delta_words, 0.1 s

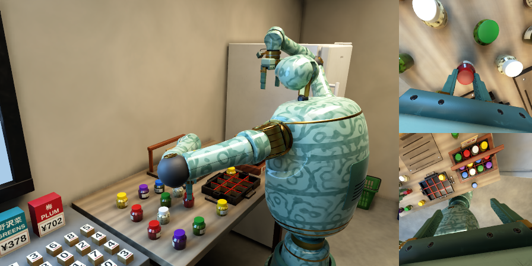R 329 190 1320, 0 100 0, 71 0 70, 110. L -37 582 1010, 0 100 0, -13 0 99, 34. Base. Camera 642, 0 31 95, 100 -1 0

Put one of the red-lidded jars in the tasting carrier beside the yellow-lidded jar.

R right 0 L right 7 up 32 away 6 tipaway 0 close 8 B500500500
